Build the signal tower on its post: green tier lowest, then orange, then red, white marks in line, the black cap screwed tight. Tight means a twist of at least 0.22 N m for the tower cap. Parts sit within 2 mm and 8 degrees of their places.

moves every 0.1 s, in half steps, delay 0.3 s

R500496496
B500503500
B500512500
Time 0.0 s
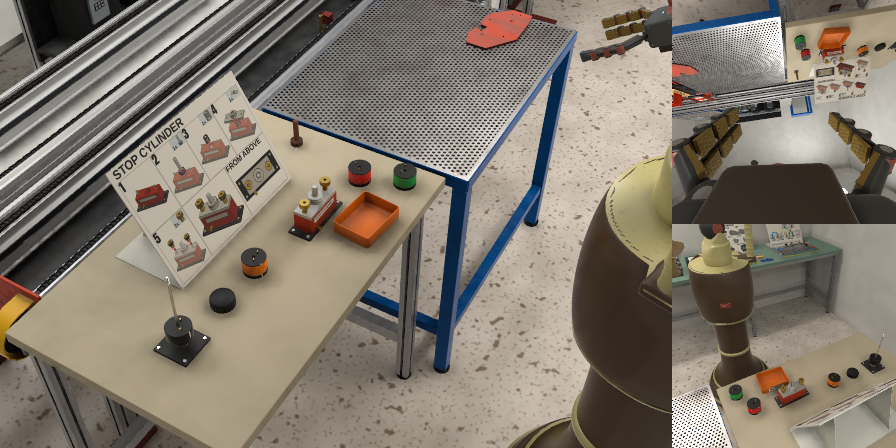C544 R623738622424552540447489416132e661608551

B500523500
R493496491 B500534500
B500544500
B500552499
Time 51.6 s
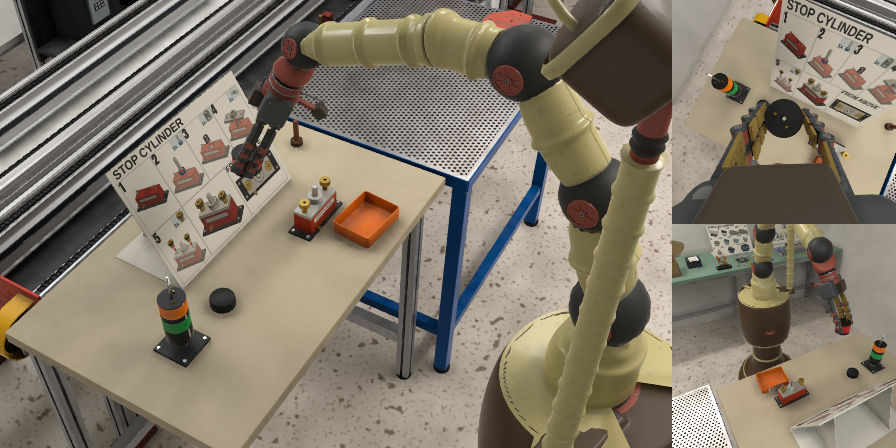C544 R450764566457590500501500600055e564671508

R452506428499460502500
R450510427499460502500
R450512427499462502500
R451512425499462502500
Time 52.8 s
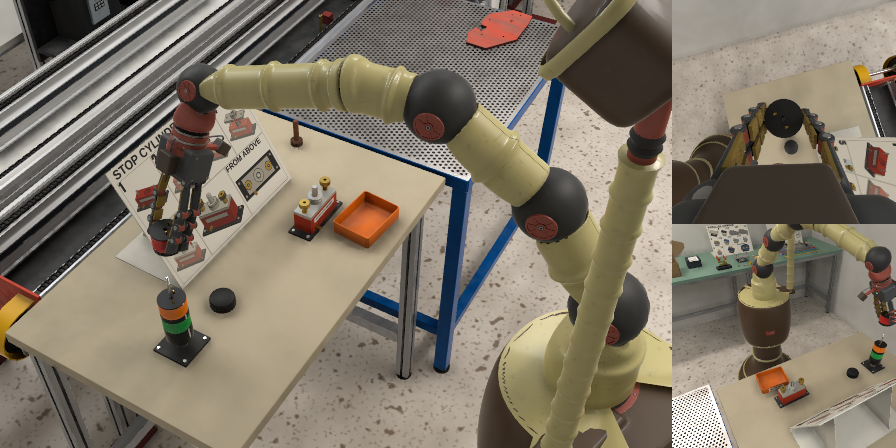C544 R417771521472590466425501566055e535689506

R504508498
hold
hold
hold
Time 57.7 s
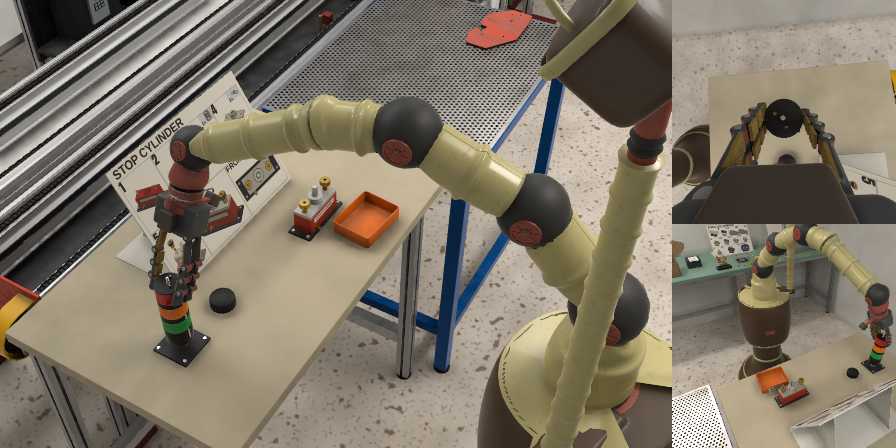C544 R416802518477590462416502555057e524702509

hold
hold
R508482507
R512464514
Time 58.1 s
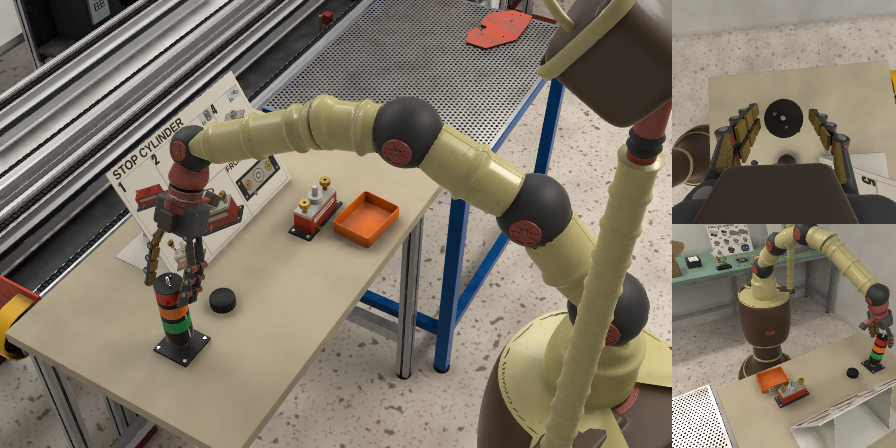C544 R416802518477590462416502555080e524702509

R517440522503496499500
R524432530506492497500
R530440541513484494500
R536468549518476490500
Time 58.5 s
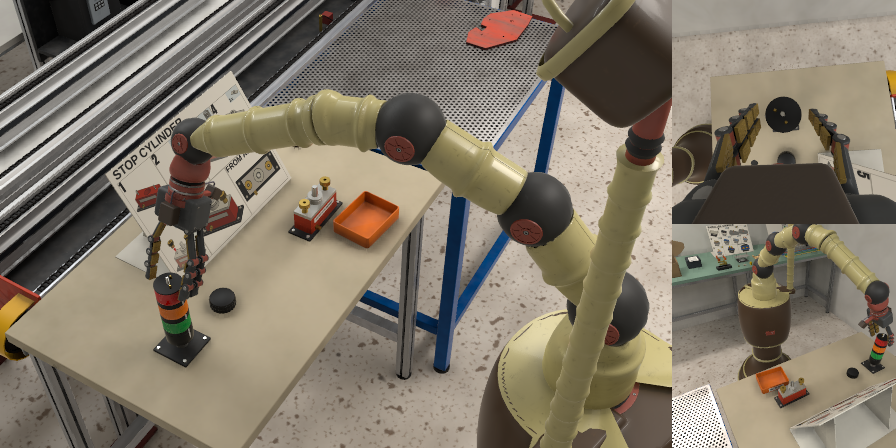C544 R417798520477590462416502554080e526701509

R540518554520472489500
R541560557522470490500
R539588548524470491500
R532596540525470494500
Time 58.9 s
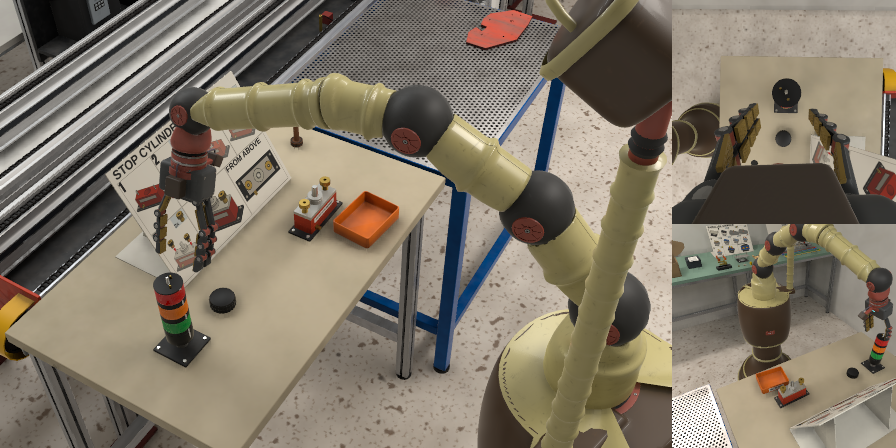C544 R423789529486594469410501543080e528698510

R529598533525472496500
R527598530525472496500
R523588525523474497500
R516576516519478499500
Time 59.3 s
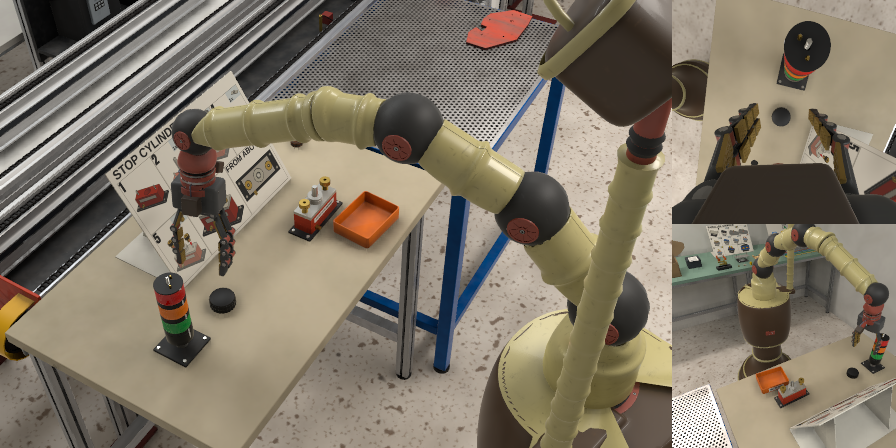C544 R430807539497598483403501523080e525703512

R510554511513486501500
R507534504509490501500
R504514500
hold
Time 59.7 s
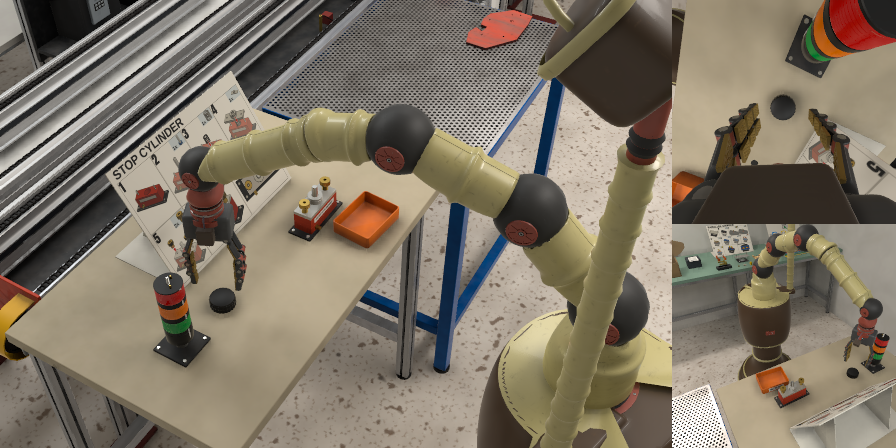C544 R433823544500600495400500507080e522708511

R502496501502500501500
hold
hold
R503508499
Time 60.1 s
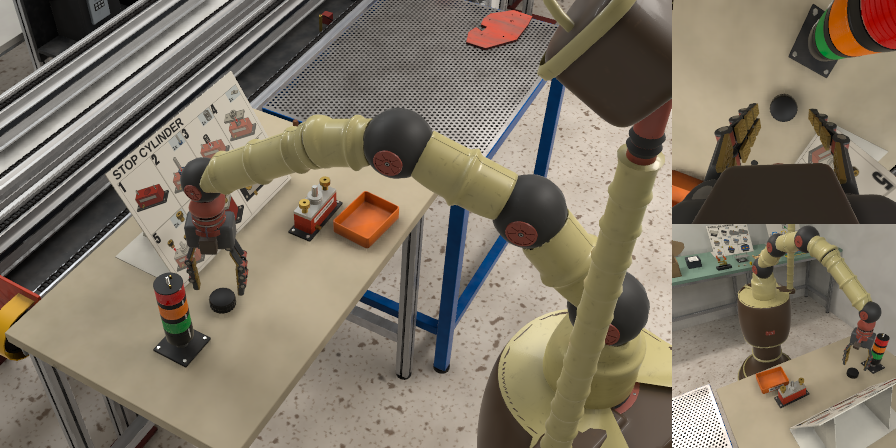C544 R434828544500600499400500502080e521709510

R503520502
R502532504
R502534504
R505536503
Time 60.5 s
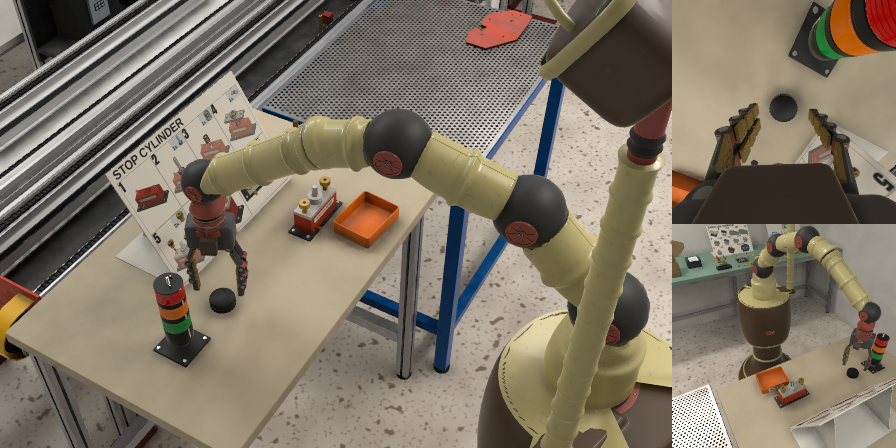C544 R434828544500600500400500502080e521709510

R504532500500500500464
R504524500
R503518499
hold
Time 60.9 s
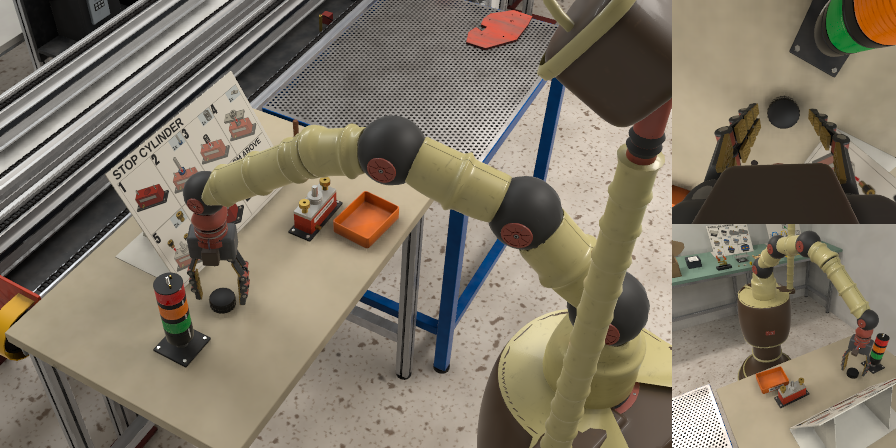C544 R434837545500600500400500502080e519713511

R503500499
hold
hold
hold
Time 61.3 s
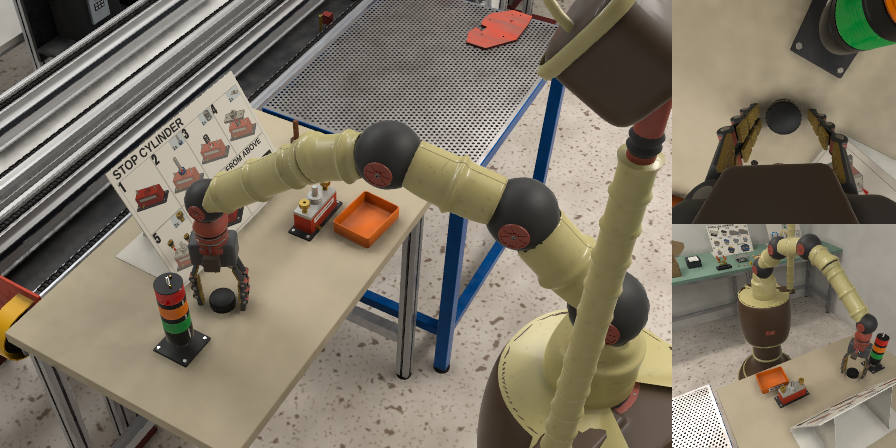C544 R434841545500600500400500502073e518716512

hold
R503480499
R503460499
R503438499
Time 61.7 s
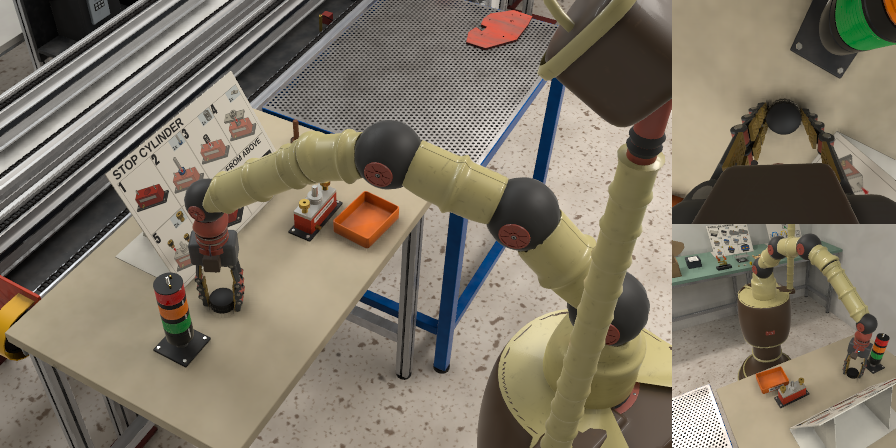C544 R434841545500600500400500502054e518716512

R504432500
R504440500
R503460499
R502478501
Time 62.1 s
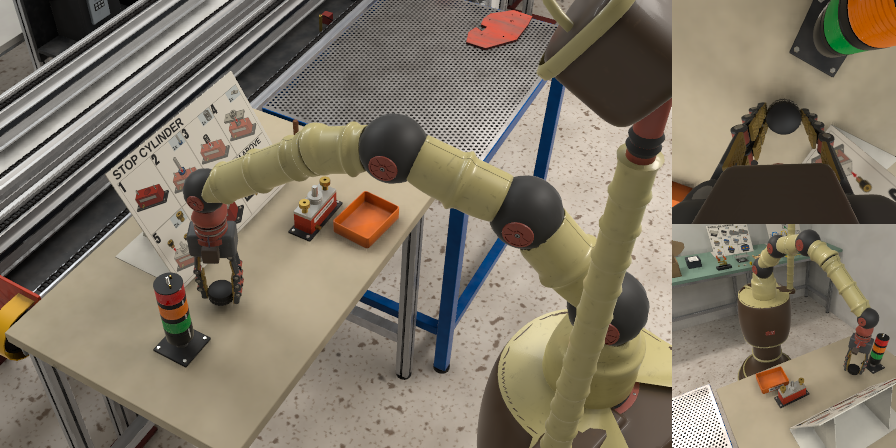C544 R434833545500600500400500502054e520712511

hold
hold
hold
R501482494500496500500
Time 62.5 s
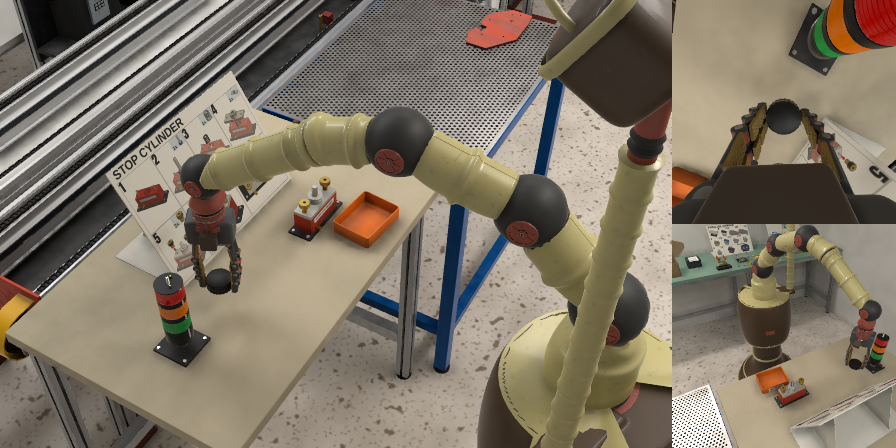C544 R434826545500600500400500502054e522708510

R498466487500490500500
R494444478502482501500
R494428471500476500500
R490412466500472500500
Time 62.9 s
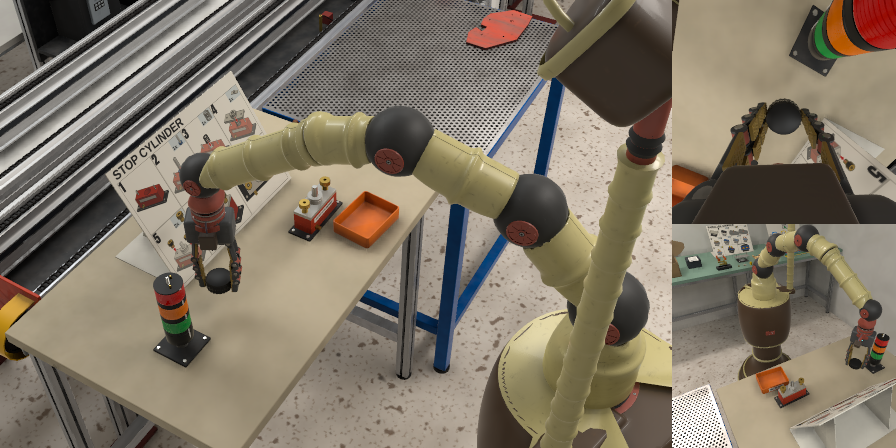C544 R434824544500600500400500500054e522708510

R489404463500468500500
R487400462500466500500
R488400461500464500500
R488404458498464499500
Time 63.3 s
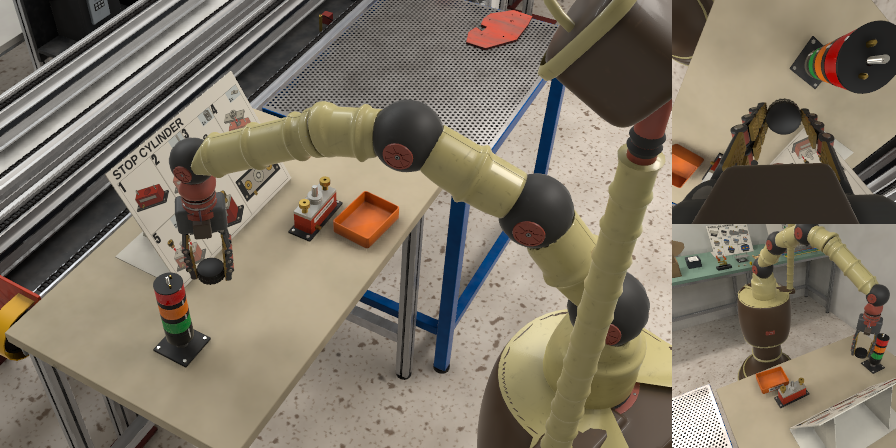C544 R431809538500600500402500483054e524702506

R484410451498466499500
R477428436500466500500
R473448424500466500500
R475468425500470500500
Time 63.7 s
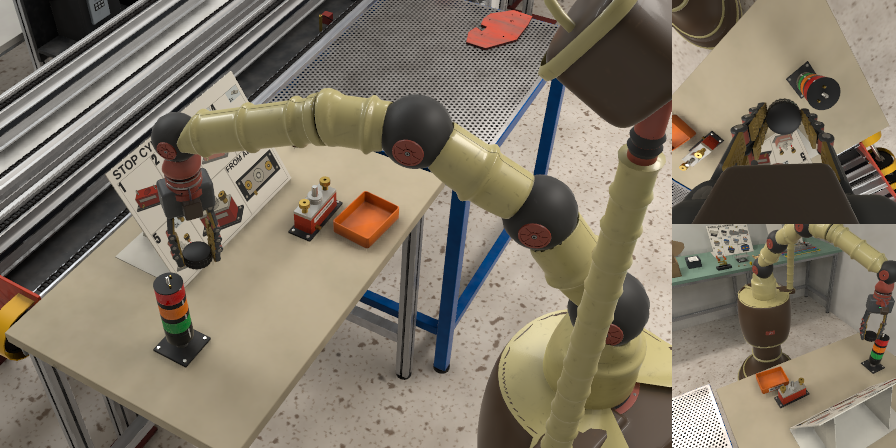C544 R428789530500600500409500458054e527696501

R481484438500476500500
R490498462499482502500
R497506485497488501500
R502506497
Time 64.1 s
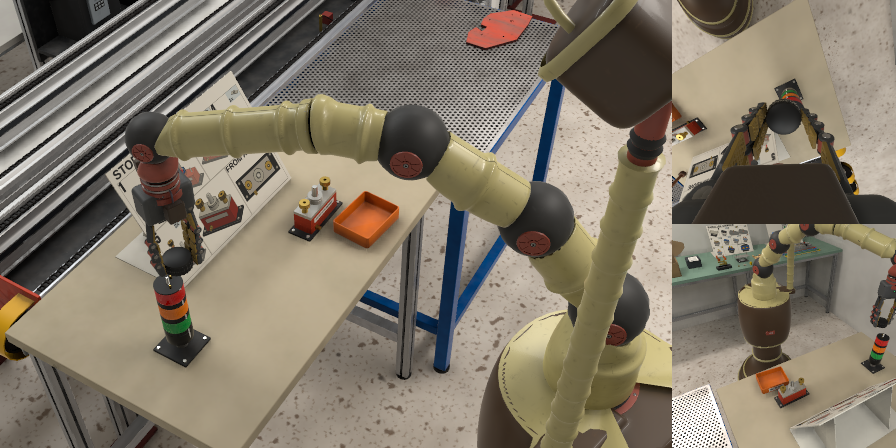C544 R422780515501600501421501438054e525695494

hold
R503496499502500501500
hold
hold
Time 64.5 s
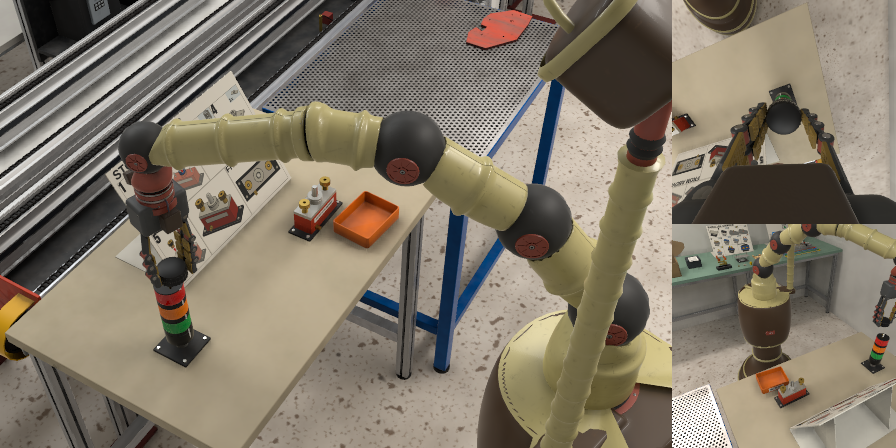C544 R420782512500600500426500433054e523697493

hold
R504496500
hold
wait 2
R496502511
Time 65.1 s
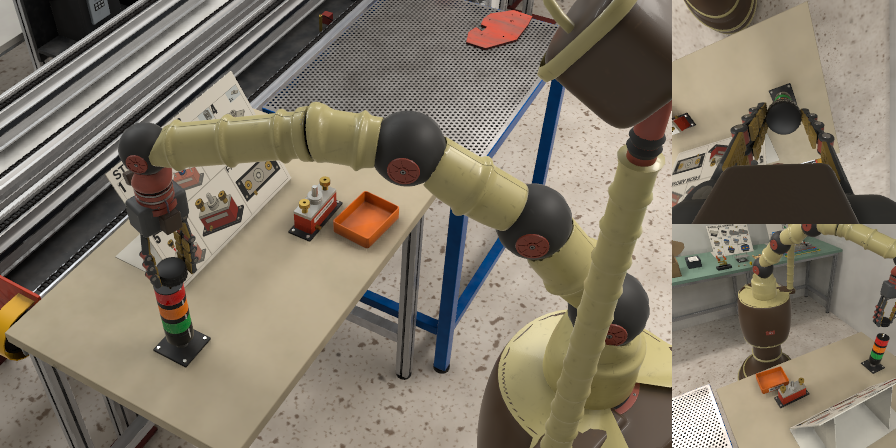C544 R420782512500600500426500433054e524697492

R486512524
R482522531
R483524529
R490526517
R499526506
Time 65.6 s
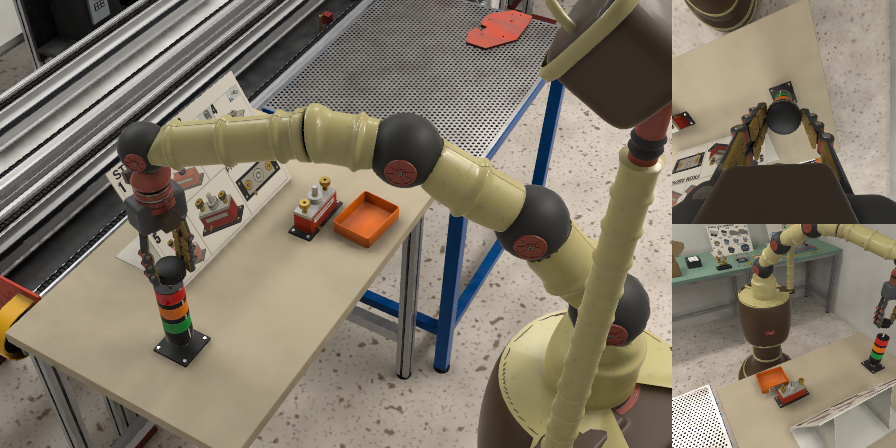C544 R419782513500600501426501433054e522699493

R504520500
R504514500
R504512500
R503512499
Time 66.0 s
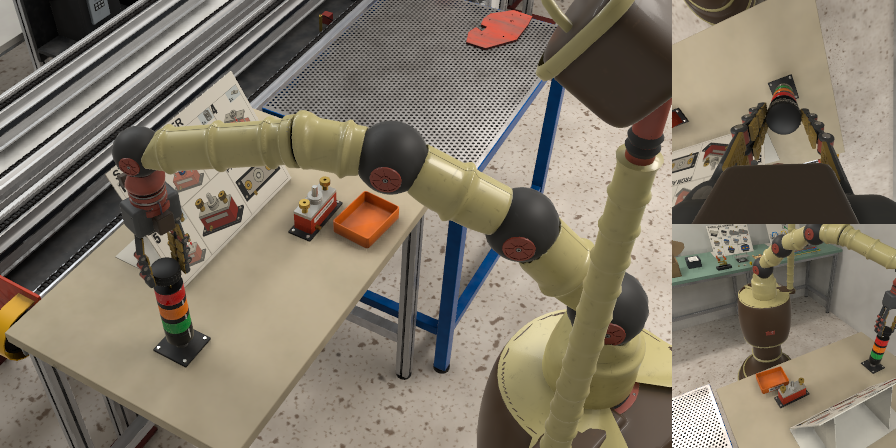C544 R416790518501600500426501433054e518704496

R503506499
hold
hold
R504498500500536500500
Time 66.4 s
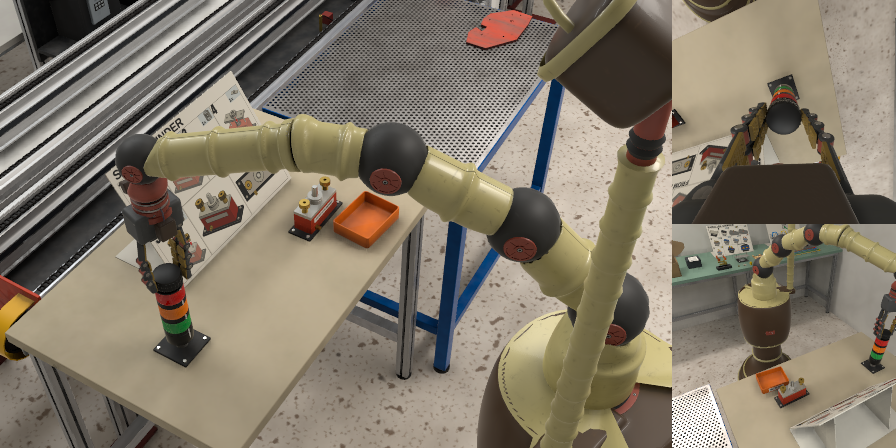C544 R416793518500600500426500433054e518705496

R504498500500574500500
R503498502499596502500
R503498502497604501500
R506498501497606501500
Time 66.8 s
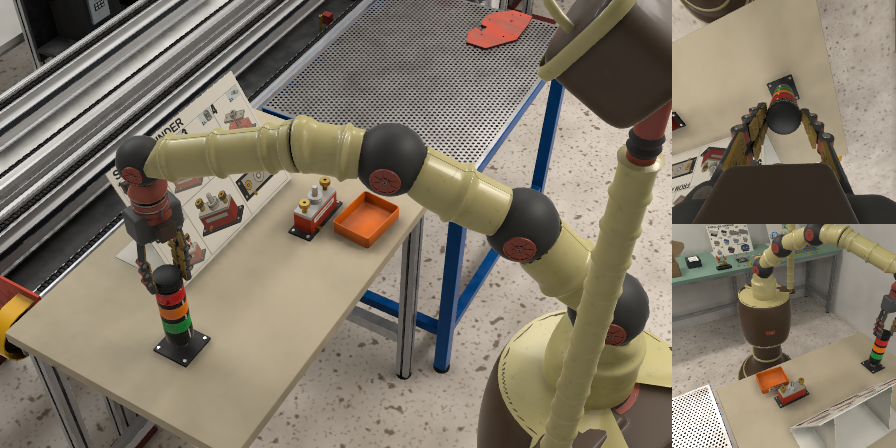C544 R416793518500600500420500440054e518705496

R506498501499608502500
R506498501500608500500
R506498501499608502500
R506498501499606502500
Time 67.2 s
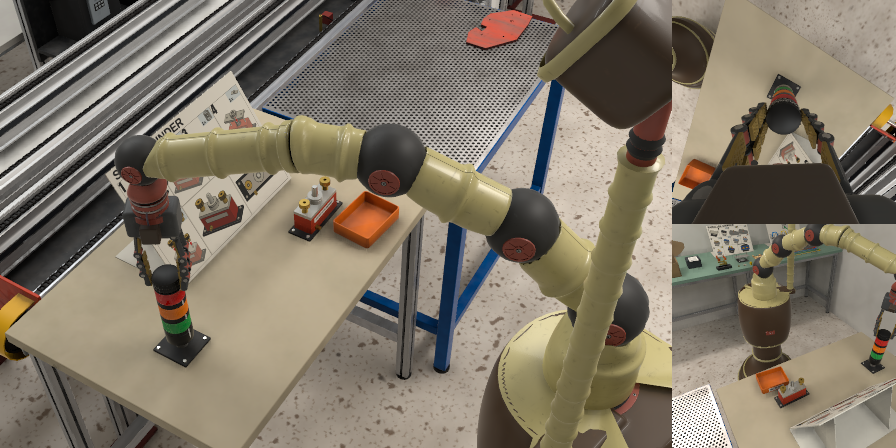C544 R415793518500600500400500508054e518705496

R506498501500606500500
R507498500500608500500
R507498500498608499500
R507498500498608499500
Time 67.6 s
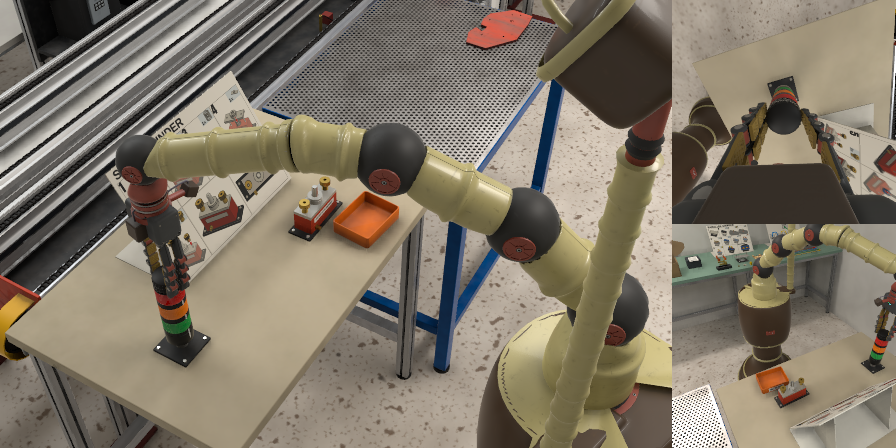C544 R415793518500600500435500576054e518705496

R507498500498606499500
R507498500497606501500
R508498498497608501500
R508498498497608501500
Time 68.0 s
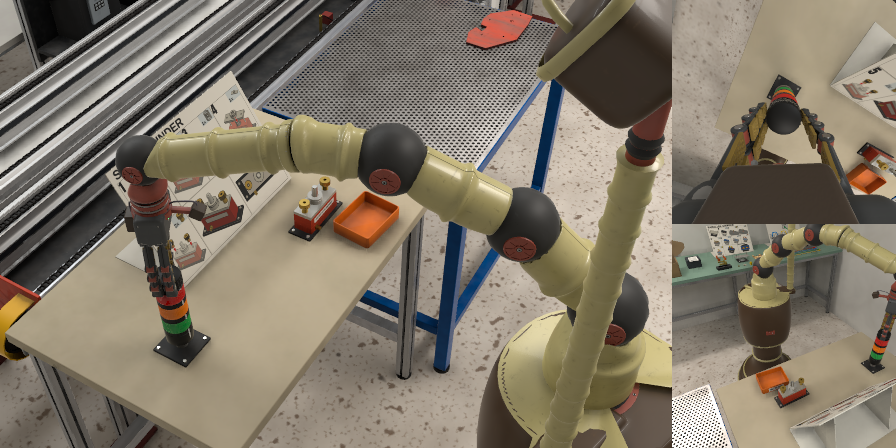C544 R415793518500600500498500600054e518705496

R508498498497606501500
R506498497497606501500
R506498497497608501500
R506498497496608502500
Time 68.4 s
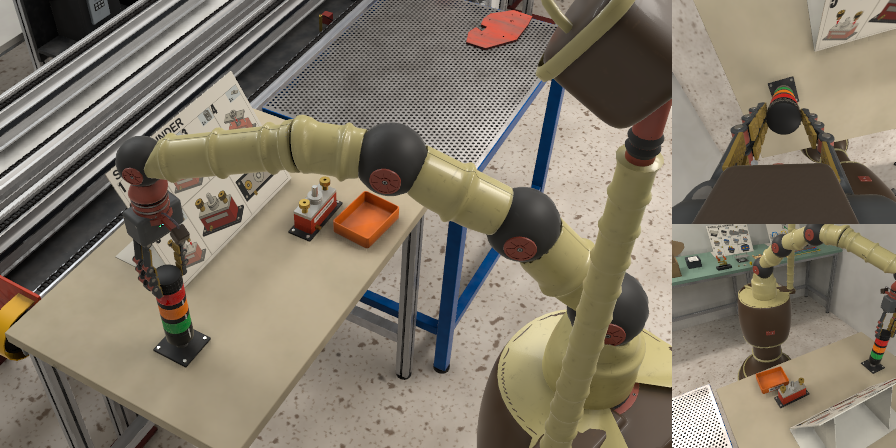C544 R416794518500600501575499566054e518704496

R506498497496608502500
R505498499499606502500
R505496499499606502500
R504496498499608502500
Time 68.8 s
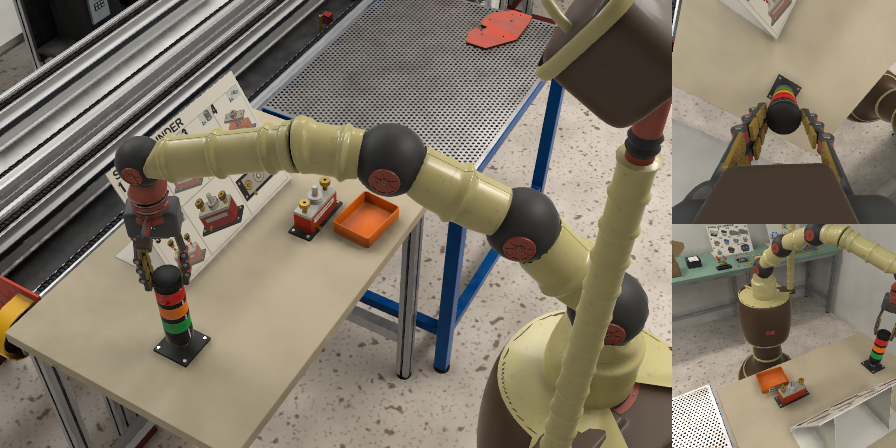C544 R416794518501600501600499494054e518705496

R504496498499606502500
R504496498499600502500
R504496498499590502515
R503496499500566500514
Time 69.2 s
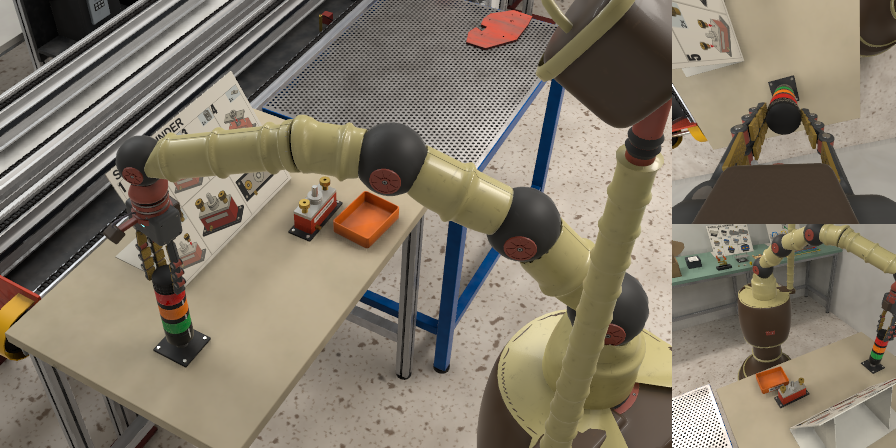C544 R416794518500600500567500425054e518705496

R503496499500540500500
R503496499500518500500
R504496500499506502500
hold
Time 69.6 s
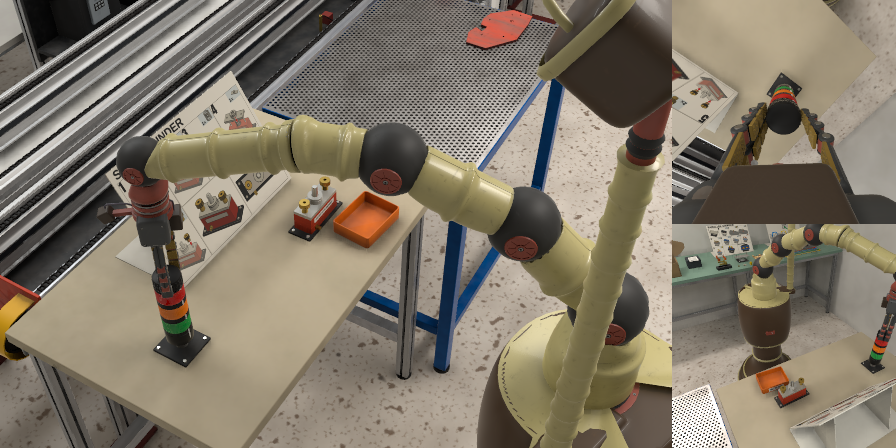C544 R416794518500600500514500401054e518705496

hold
hold
hold
R503496499500464500500
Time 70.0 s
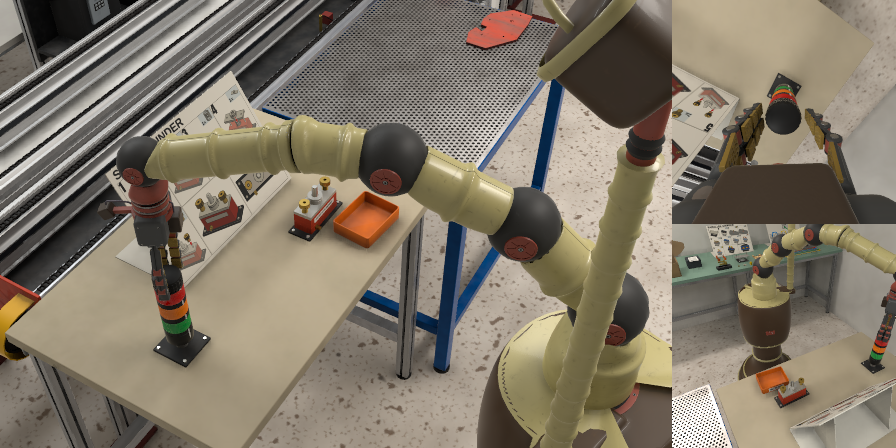C544 R416794518500600500501500400068e518705496

R504496500500426500500
R504496500500404500500
R504496500502396501500
R504496500502394501500
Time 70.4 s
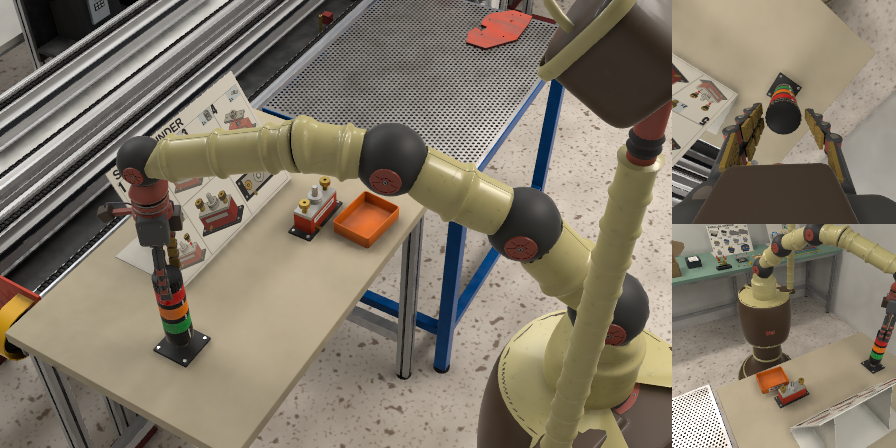C544 R416794518500600500518500402068e518705496

R505494499503394499500
R504494500501394498500
R503496499500392500500
R503498499500392500500
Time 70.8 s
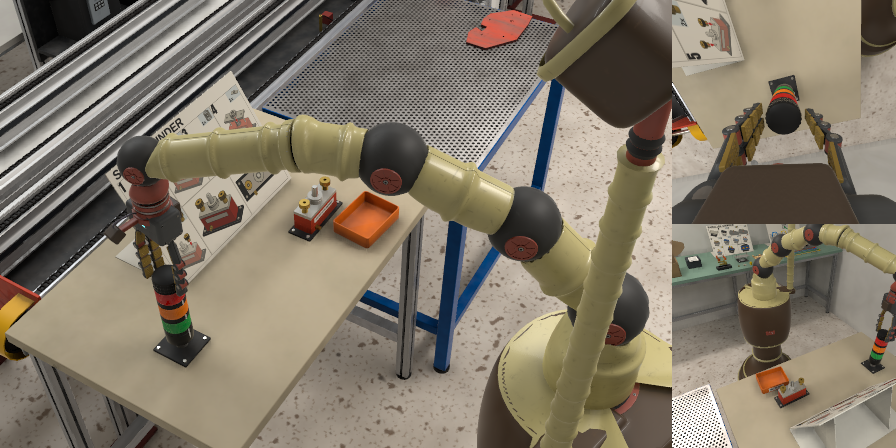C544 R416794518500600500580500440068e518705496

R504496500502394501500
R504494500502394501500
R504494500502394501500
R504496500500394500500
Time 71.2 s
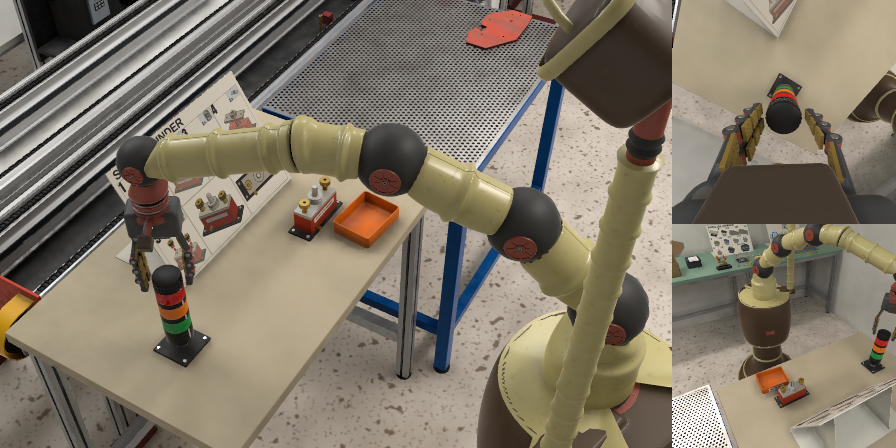C544 R416794518500600500599500514068e518705496

R503496499500394500500
R503496499502394501500
R504496500502394501500
R504496500503392499500
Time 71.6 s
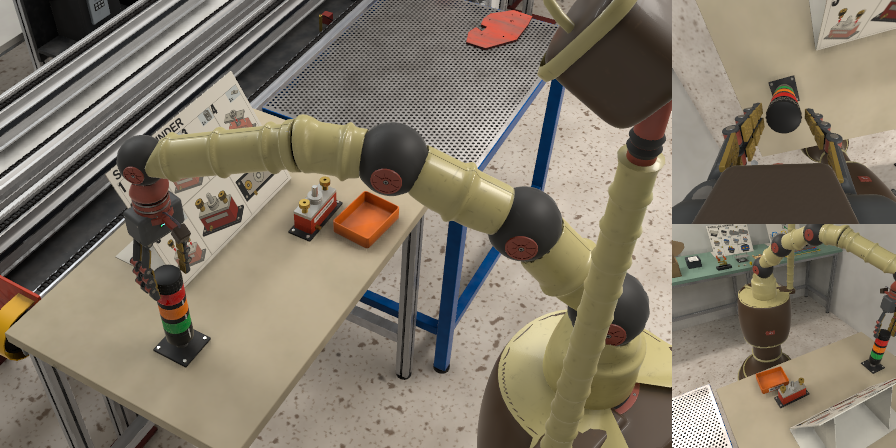C544 R416794518500600500561500579068e518705496

R504496500503392499500
R503496499500394500500
R503496499500394500500
R504496500502394501500
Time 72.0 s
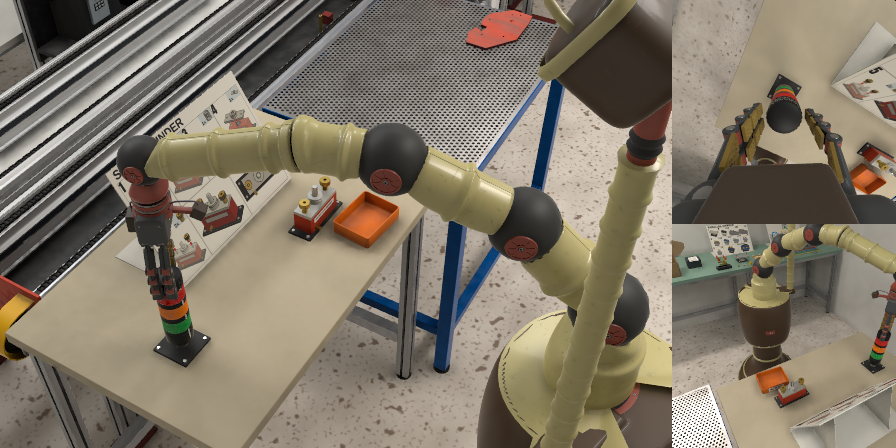C544 R416793518500600500497500600068e518705496

R504494500502394501500
R504494500500394500500
R503496499500394500476
R503498499502400501500
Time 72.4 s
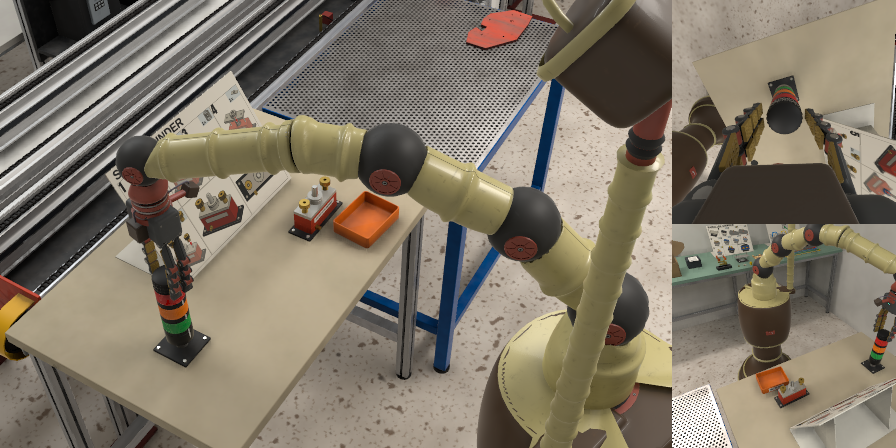C544 R416794518500600500428500569068e518705496

R503494499502412501500
R504494500500446500500
R504496500500480500500
hold
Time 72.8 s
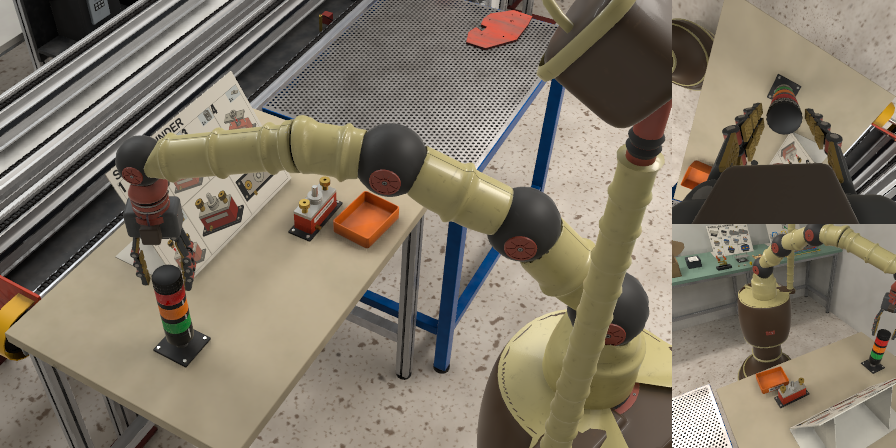C544 R416794518500600500400500493068e518705496

hold
hold
hold
R505498499500540500500
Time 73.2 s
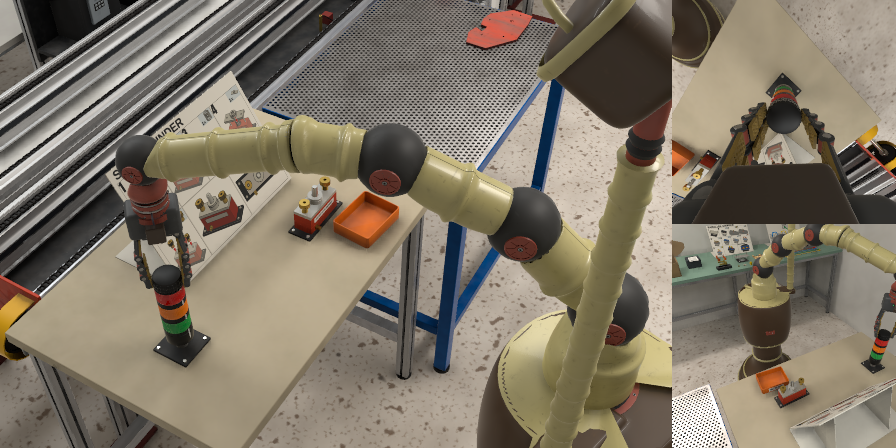C544 R416793518500600500403500476054e518705496

R507498500500580500500
R507498500497604501500
R507498500497612501500
R507498500498614499500
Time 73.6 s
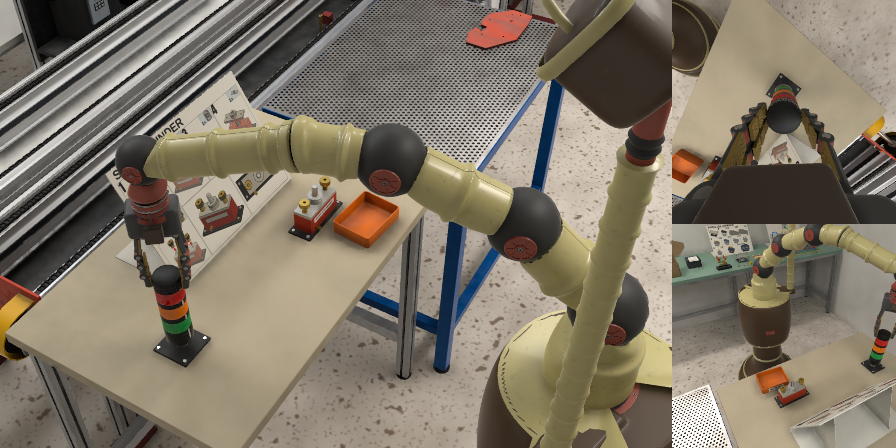C544 R416793518500600500400500494054e518705496

R507498500498614499500
R505498499498616499500
R505498499498616499500
R505498499498616499500
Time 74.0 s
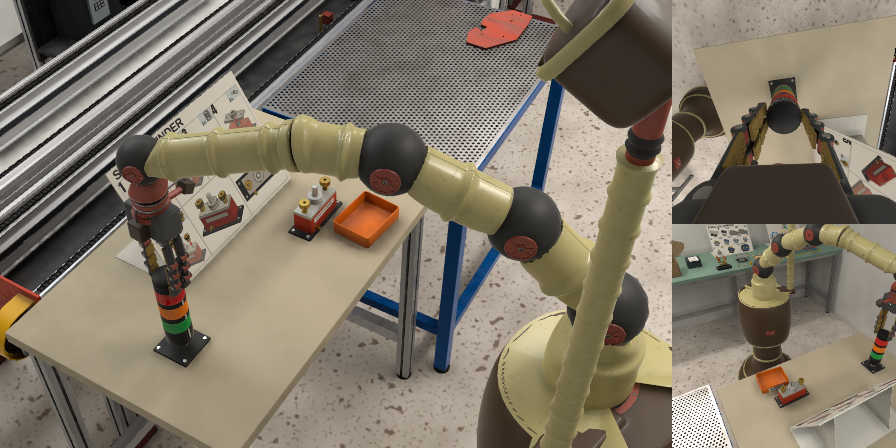C544 R415793518500600500426500567054e518705496

R505498499497616501500
R505498499497616501500
R505498499497616501500
R505498499496616500500
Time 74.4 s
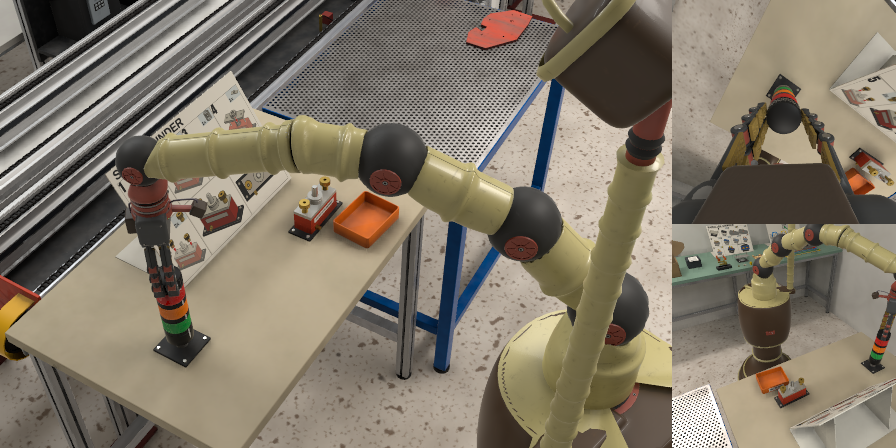C544 R416793518500600501499499600054e518705496

R505498499496616502500e490510506
R505498499496616502500
R505498499496614502500
R505498499498614503500
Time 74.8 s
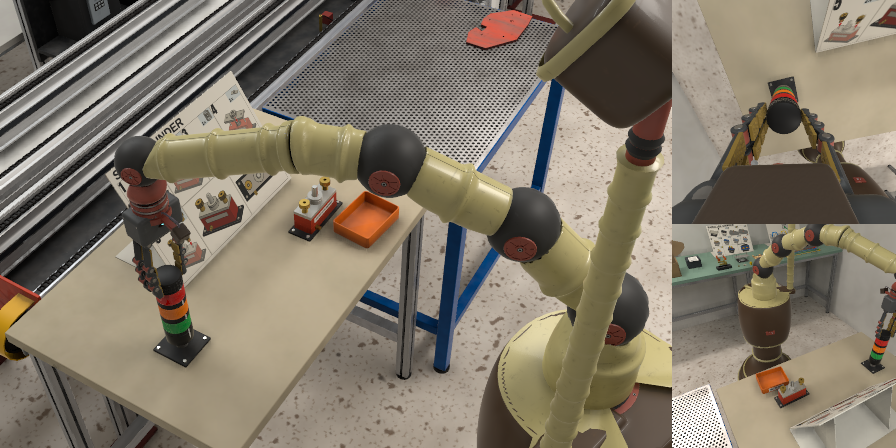C544 R416793518501600501573499568054e518705496

R505498499499616502500
R505498499499616502500
R505498499499616502500
R505498499499616502500
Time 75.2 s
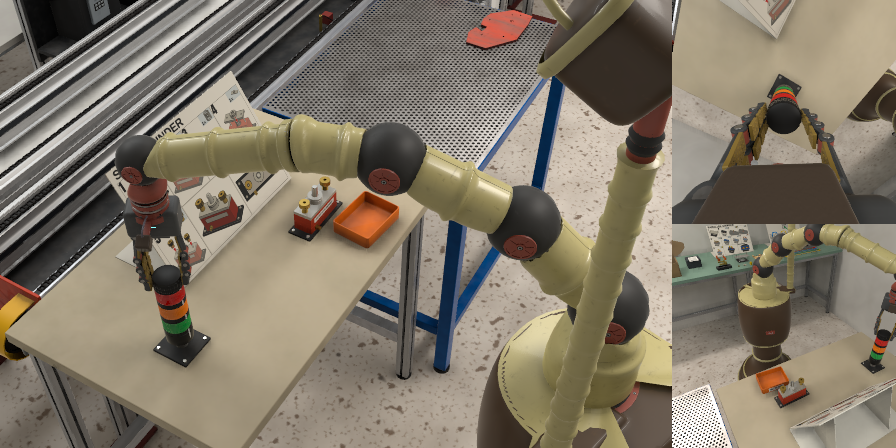C544 R416793518500600500600500493054e518705496

R505498499499614502500
R505498499500608500500
R504498500500596500514
R504498500498570499500
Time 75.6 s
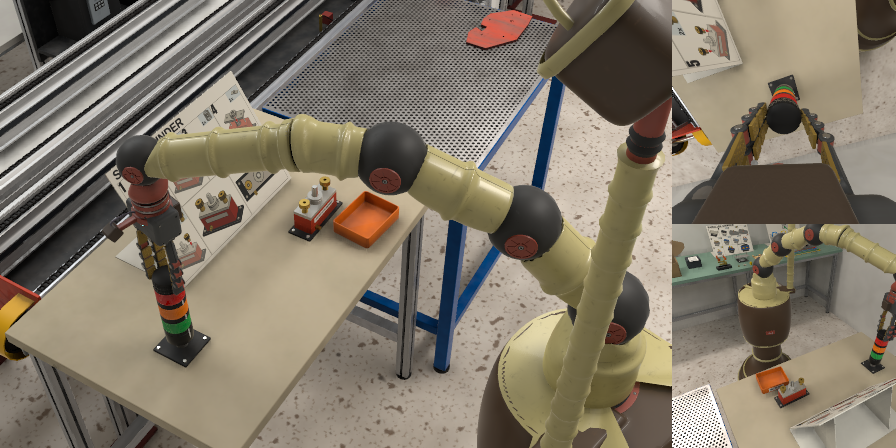C544 R416794518500600500562500421054e518704496

R504498500498542499500
R504498500500518500500
hold
hold
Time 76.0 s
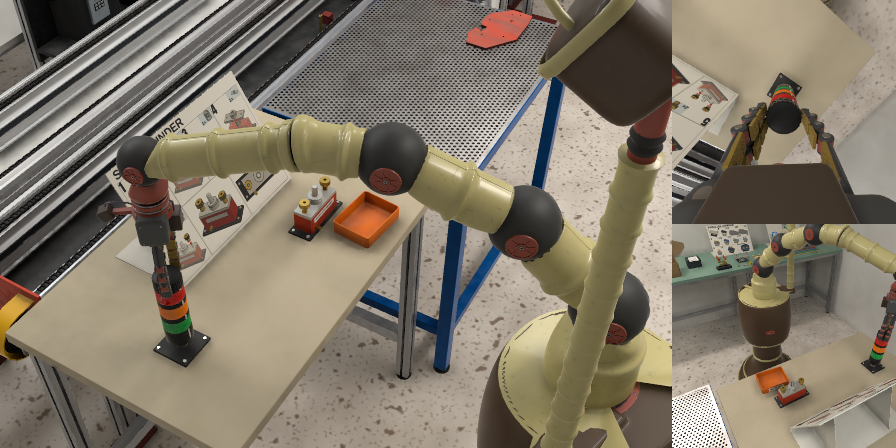C544 R416794518500600500506500400054e518704496

hold
hold
hold
R503496499500464500500
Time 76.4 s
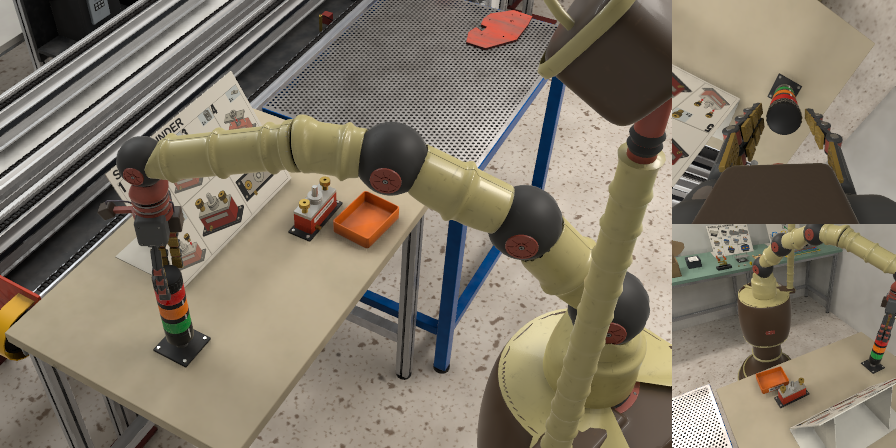C544 R416794518500600501501501400068e518704496

R504496500500426500500
R504496500500404500500
R504494500500398500500
R503494499502394501500
R503496499502394501500
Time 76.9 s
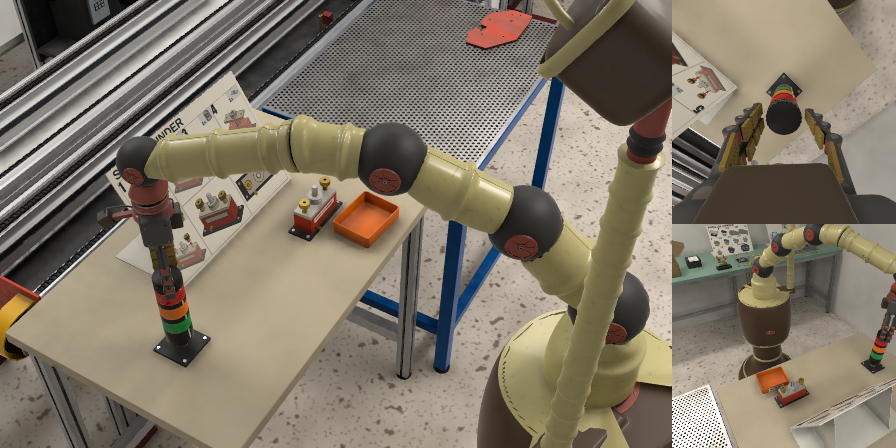C544 R416794518500600500535500406068e518705496

R505496499500394500500
R505496499500394500500
R504496500500392500500
R504496500502392501500
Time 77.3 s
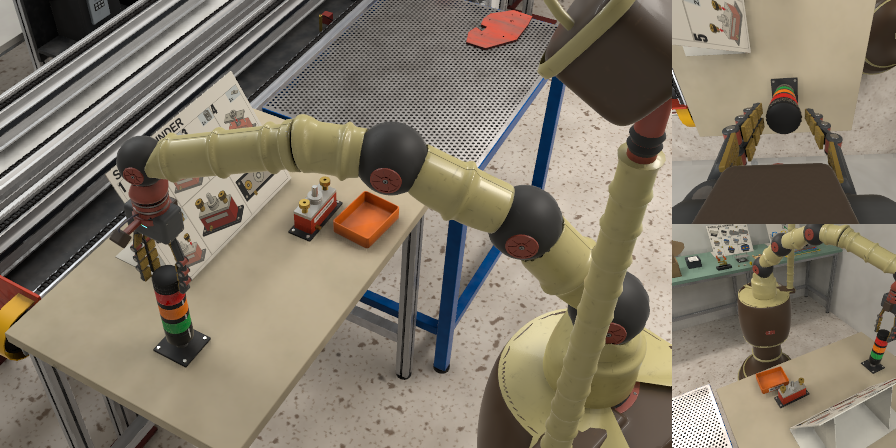C544 R416794518500600500590500456068e518704496

R504496500502394501500
R503494499502394501500
R503496499501394498500
R504496500501394498500
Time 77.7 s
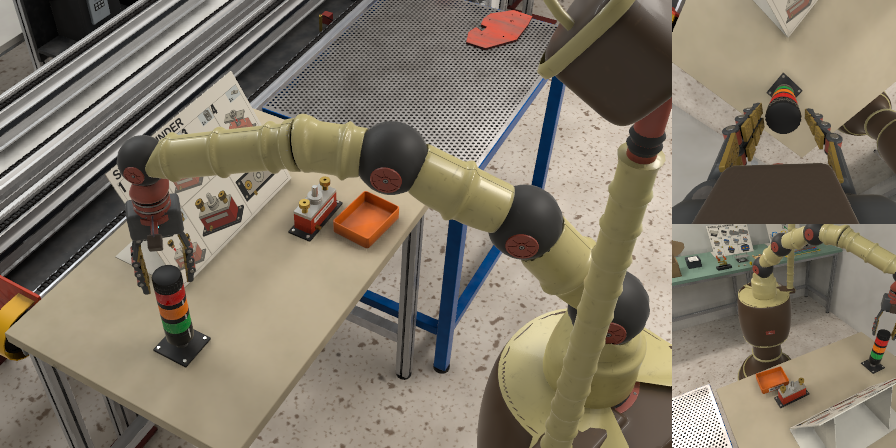C544 R416794518500600500595500533068e518704496

R504496500502394501500
R503494499501394503500
R504494500502394501500
R504498500503394499500
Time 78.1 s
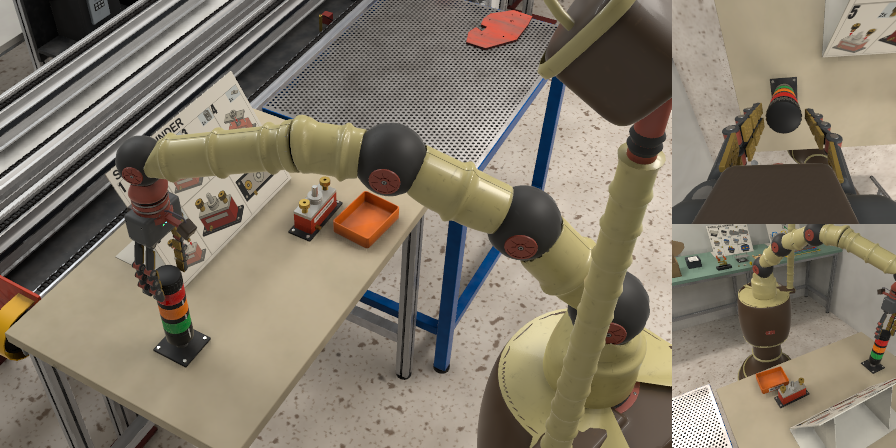C544 R416794518501600500545500589068e518705496

R503496499500394500500
R503496499500392500500
R503494502502392501500
R504496500502394501500
